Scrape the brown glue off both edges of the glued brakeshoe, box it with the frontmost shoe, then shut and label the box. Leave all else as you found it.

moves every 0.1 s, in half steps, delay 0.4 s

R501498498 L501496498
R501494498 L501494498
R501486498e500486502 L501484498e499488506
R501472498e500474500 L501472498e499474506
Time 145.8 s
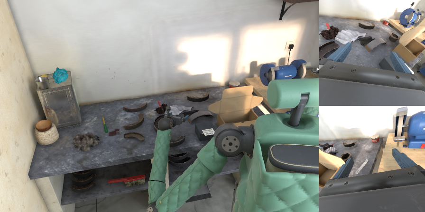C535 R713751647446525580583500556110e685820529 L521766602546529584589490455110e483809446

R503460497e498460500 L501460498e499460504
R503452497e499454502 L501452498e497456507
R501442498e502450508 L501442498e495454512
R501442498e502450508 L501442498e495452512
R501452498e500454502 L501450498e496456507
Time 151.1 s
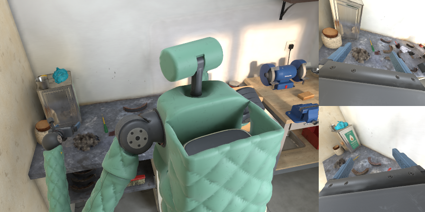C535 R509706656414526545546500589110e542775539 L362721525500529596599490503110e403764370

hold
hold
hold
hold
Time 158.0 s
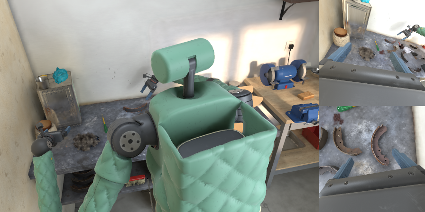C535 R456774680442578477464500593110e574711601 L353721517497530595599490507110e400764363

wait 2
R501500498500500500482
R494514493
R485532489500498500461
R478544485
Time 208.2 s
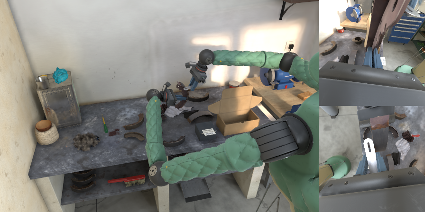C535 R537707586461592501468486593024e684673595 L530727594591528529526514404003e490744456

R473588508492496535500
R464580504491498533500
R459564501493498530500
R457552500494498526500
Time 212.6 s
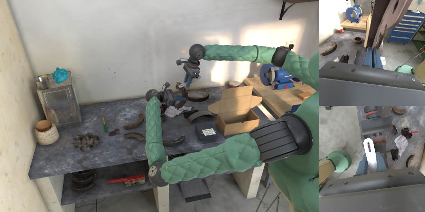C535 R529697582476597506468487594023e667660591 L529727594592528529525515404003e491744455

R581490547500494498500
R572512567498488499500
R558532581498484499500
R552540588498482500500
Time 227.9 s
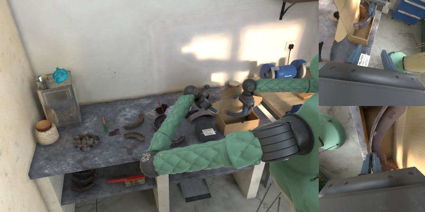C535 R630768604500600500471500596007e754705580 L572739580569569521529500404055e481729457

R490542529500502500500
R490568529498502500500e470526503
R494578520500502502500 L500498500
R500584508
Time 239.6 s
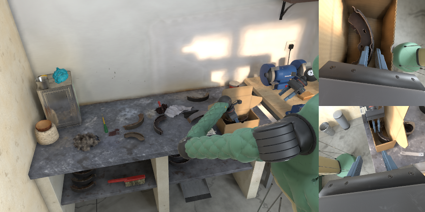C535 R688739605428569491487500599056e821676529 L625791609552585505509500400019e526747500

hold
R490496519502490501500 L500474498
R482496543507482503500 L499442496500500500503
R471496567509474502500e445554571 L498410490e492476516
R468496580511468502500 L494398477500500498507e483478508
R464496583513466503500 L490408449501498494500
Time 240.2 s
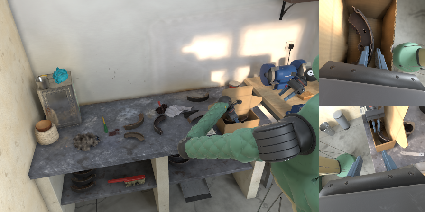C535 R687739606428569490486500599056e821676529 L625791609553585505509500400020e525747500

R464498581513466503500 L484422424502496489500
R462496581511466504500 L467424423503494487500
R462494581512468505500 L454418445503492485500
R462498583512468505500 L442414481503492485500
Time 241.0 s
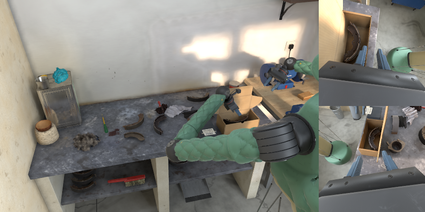C535 R674739638433568469446484583056e796696557 L617758594560579510515501401029e510742491

R470564530505484503500 L438434568502496491500
R478590503 L442436569503496493500
R484592492502498500500 L446442566503496495500
R489580486 L455448560503498495500
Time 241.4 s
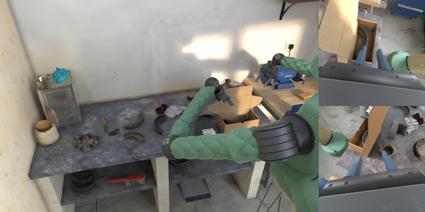C535 R667741656438566458429476566056e774701571 L604742603566574513518501402029e504736490

R491558490 L464462546503498495500e523484536
R492528494 L481482523
R497508497 L493492504
L497496497
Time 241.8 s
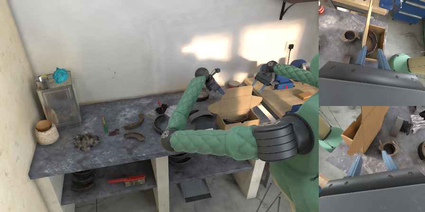C535 R662759657440566455426475562056e764708574 L592730618569570516521501402029e504729497

hold
hold
hold
hold
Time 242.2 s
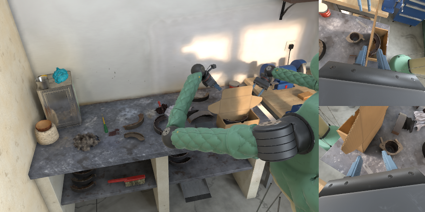C535 R661766657440566455426475562056e762711574 L588727623570569516521502402029e506727500

R500494498
R500494498
hold
hold
L516514500
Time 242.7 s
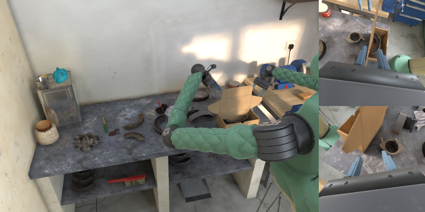C535 R661766657440567455426475562056e762711574 L588727623570569517521502402029e506727500

L536532504
L545542508
L541536507
L536532506
L530528503
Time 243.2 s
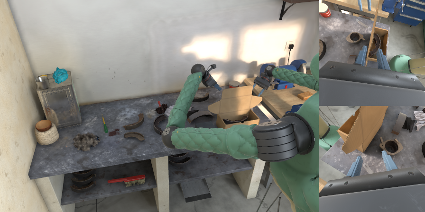C535 R661765657440567455426475562056e762711574 L589728623570569517521502402029e506727500

L516514500
L506504499500500500500
hold
L499496496500500500492
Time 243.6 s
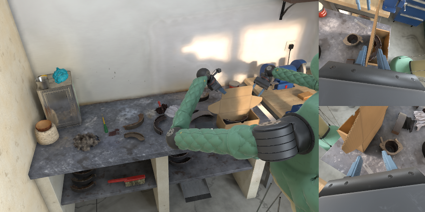C535 R661765657440567455426475562056e762711574 L598737625570569516521502402029e511731502

hold
hold
L500498498500500500492
hold
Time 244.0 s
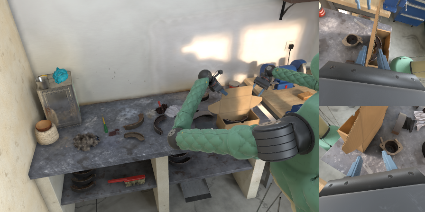C535 R661765657440567455426475562056e762711574 L600739625570569517521502402029e513732503

L499496496500500500494
L497496497
L497496497500500500497
hold
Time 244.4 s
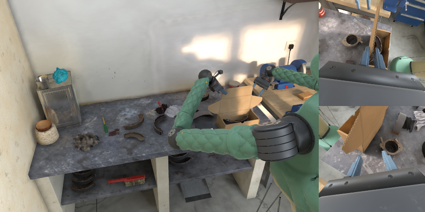C535 R661765657440567455426475562056e762711574 L601739625570569517521502402014e513732503

hold
L499496496502500500500
L501498494511500502500
L501498487519500504500
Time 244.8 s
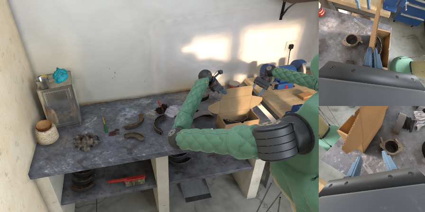C535 R661765657440567455426475562056e762711574 L600739625570569516521501402002e513732503

L502500483530500505500
L502500481534500506500
L502502481537500508500
L502504483539500507500
L503506485541500507500
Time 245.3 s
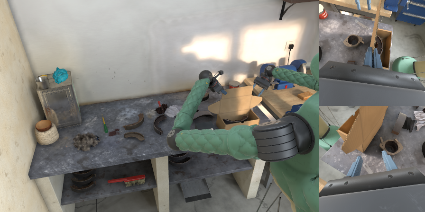C535 R661765657440567455426475562056e762711574 L601739625569569519521506402002e511733501

L503506485541500507500
L503508485539500507500
L503510485539500507500
L503512485539500507500
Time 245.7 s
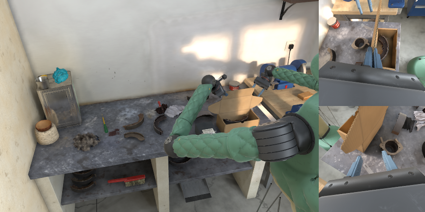C535 R661765657440567456426474562056e762711574 L601740621565566538520533408002e507737493

L501512485539500507500
L501514487539500507500
L502514489537500508500
L501516487539500507500
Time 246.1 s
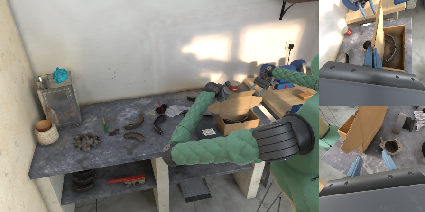C535 R661765657440567455426475562056e762711574 L602741618562558553518555418002e505743483

L502516489537500508500
L502518489537502508500
L502518491535502508500
L501520494537500508500
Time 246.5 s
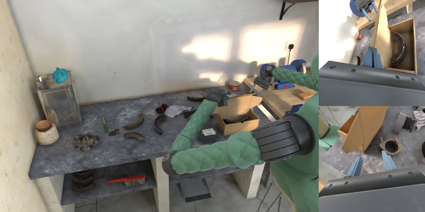C535 R661765657440567456426475562056e762711574 L603743616558543569514578439002e505750473

L501520494535500508500
L501520494535500508500
L501520496535500508500
L500522498535500508500
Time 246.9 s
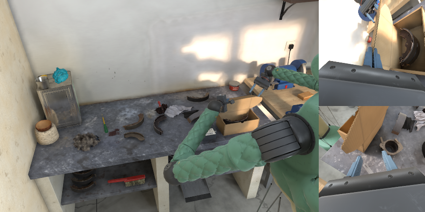C535 R661765657440567456426474562056e762711574 L603746614557528577509591460002e507757465

L500522500533500509500
L500522500533500509500
L500522500533500509500
L499522502533500509500
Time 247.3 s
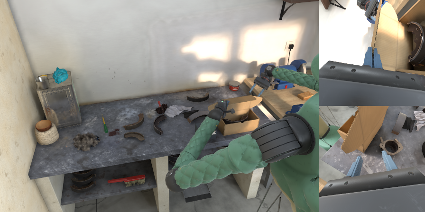C535 R661765657440567455426475562056e762711574 L603750613555507583503599490002e509762459

L499520504530500507500e493482532
L499518504524500507500e494482534
L499516502515500505500e500486527
L500512500507500503500e502492518
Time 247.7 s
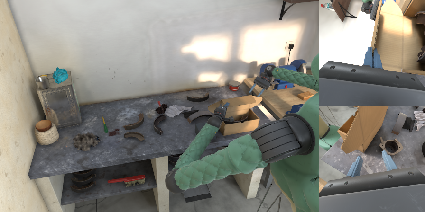C535 R661765657440567455426475562056e762711574 L603753613556490582497599514002e508761458

Le501494514
L500508498496500501500
hold
L500506498494500499500
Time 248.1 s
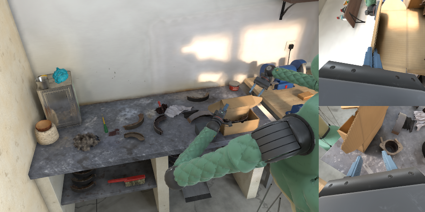C535 R661765657440567455426475562056e762711574 L603756614557472578492592538002e508759462

L500502498485500497500
L500498498476500495500
L501494496468500493500
L501490494461500493500
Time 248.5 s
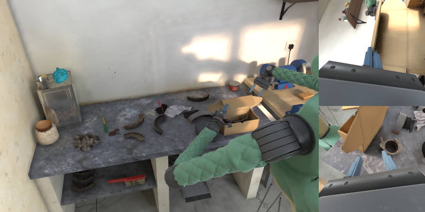C535 R661765657440567456426475562056e762711574 L603756614557471577492591540002e508759462

L501488494457500492500
L501486496459500491500
L501488496461500491500
L500486498461500491500
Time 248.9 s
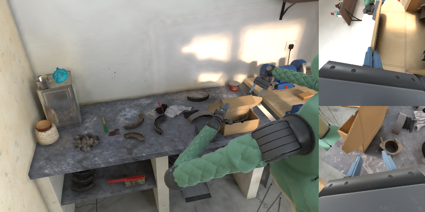C535 R661765657440567455426475562056e762711574 L603754613556482581495597525002e507759460

L500486500459500491500e511500522
L500486500459500491510
L500486502459500491500
L499484502459500491525
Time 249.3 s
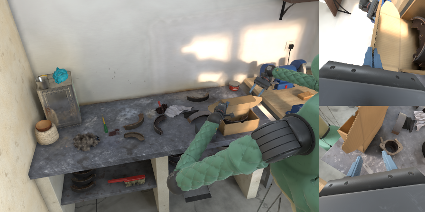C535 R661765657440567456426474562056e762711574 L603751613556500583500600500002e510763457

L496482501459500491500
L488474493463500492506
L466464469470502495500
L443456452477506497500
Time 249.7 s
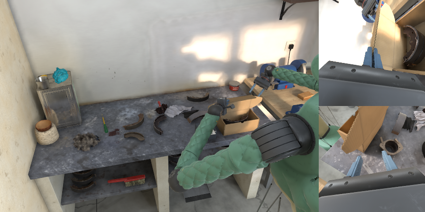C535 R661765657440567455426475562056e762711574 L603748614556522580507595469015e512764461

L443462475477514499500
L454472513474520502500
L467478541470524503500
L468482547470526503503
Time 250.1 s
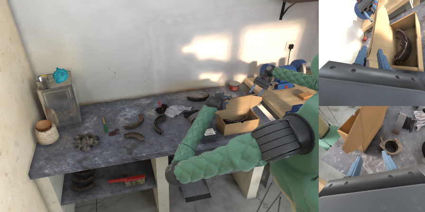C535 R661765657440567455426475562056e762711574 L598742611558538572511584447032e508758465

L469484544470526503500
L468486540470526503506
L467488541470526505500
L467494541472526505507
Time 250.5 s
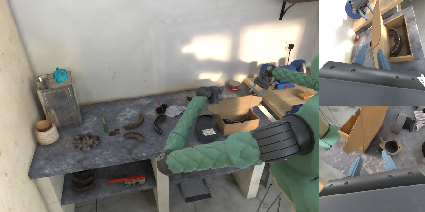C535 R661765657440567456426475562056e762711574 L589737614567551554501572431032e498744472

L465500541472524503500
L465506541470524503506
L465508543470524505500
L467516541472524505505
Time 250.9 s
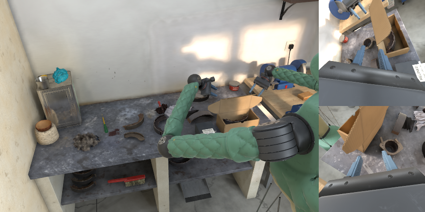C535 R661765657440567455426475562056e762711574 L583735624573562529485556418044e500732489

L475542533474522504500
L484570526478518503500
L498594511488510503500
L506604499
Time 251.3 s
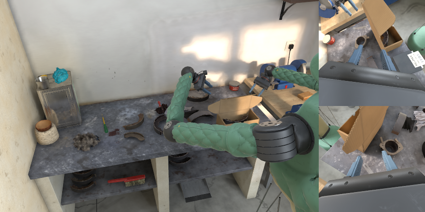C535 R661765657440567455426475562056e762711574 L577737632575566505471539413051e508722506

L509592494
L507566494
L505534495
L501512498
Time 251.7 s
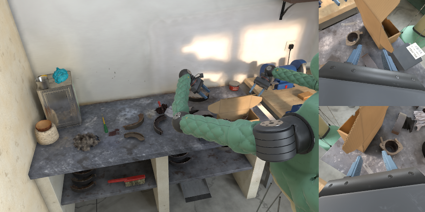C535 R661766657440567455426475562056e763711574 L573753638573567485459525413056e520717518

hold
hold
L499496496
hold
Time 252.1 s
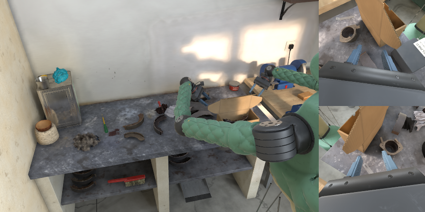C535 R661765657440567455426475562056e763711574 L575765637573567485459526413056e523722518

hold
L497496495
hold
hold
hold
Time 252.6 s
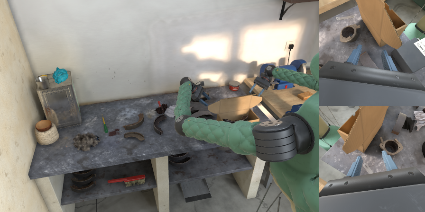C535 R661765657440567455426475562056e763711574 L575765638573567485459525413056e523722518

R503496477 L505496476
R506496455 L508496457
R507496453 L505496453
R507494468 L504494466
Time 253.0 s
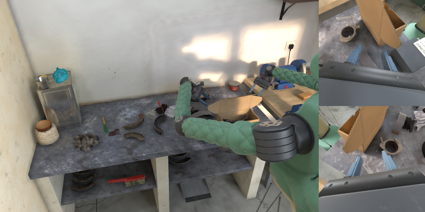C535 R661765657440567455426475562056e763711574 L575765637573567485459525412056e523722518

R504498474 L504498474
R502498475 L507498476
R501498471 L510498471
R500496465 L513498466
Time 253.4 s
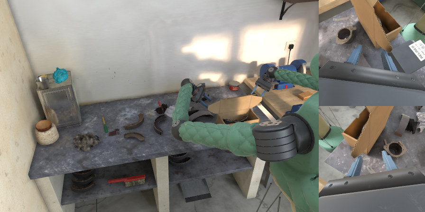C535 R662765651440567456426474562056e768711571 L576765631573567485459526413056e518725512

R496496456 L519496460
R493496452e507502494 L523496460e506520490
R488496449 L530496460
R482496451 L534498463
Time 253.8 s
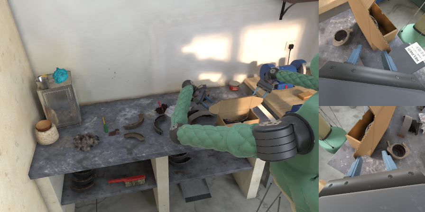C535 R663766645440567456426475562056e772711568 L578765626573567485459525412056e515728508

R474492459 L539492474
R464488470 L542488486
R455480484 L546482501
R454478497 L541478515
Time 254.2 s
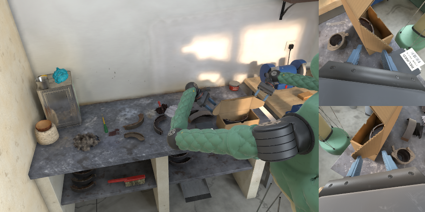C535 R662765637440567456426474562056e778710565 L582766619573567485459526413056e512732502

R456476506 L537476524
R459478508 L529478526
R472484505 L518486516
R483490498502502501500 L512490505
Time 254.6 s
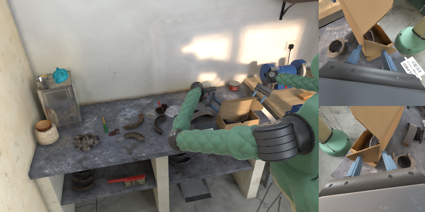C535 R654763631440567456426474562056e778711565 L592763617573567485459526413056e513733502

R494494491509502502500 L504496493506500501500
R499496486515500503500 L505498485515500503500
R501500479522500505500 L503500479522500505500
R503502477524500507500 L503502477526498504500
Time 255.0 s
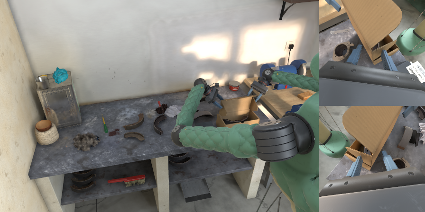C535 R648760633440567455425475562056e772711568 L597760621573567485458525413056e518731508

R504504474528500506500 L505504476530498505500
R504508474530502507500 L504508474532500507500
R504510474533502509500 L506510474532500507500
R504510474533500509500e528498479 L506512474532500507500
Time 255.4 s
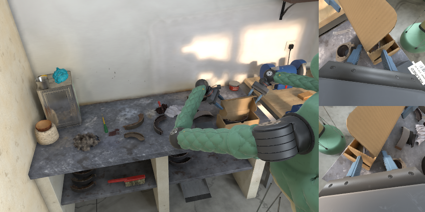C535 R648761630438570464426465558056e776711566 L598760619571570492457534416056e515733504

R502512475532500507500 L506514474532500507500
R503512477532500507500 L504514474532500507500
R503512477530500507500 L505514476530500507500
R504510481529500508500 L503514479528502506500
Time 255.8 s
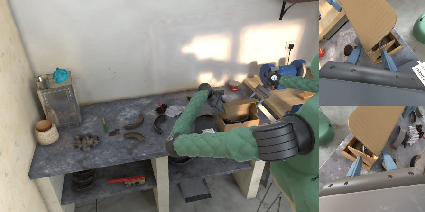C535 R649763625435573480429450549056e785710560 L599762614567573510456550425056e509736495

R500510484524500505500 L502512483524502505500
R501508487519500504500 L501510487519500504500
R498504492 L500506492
hold
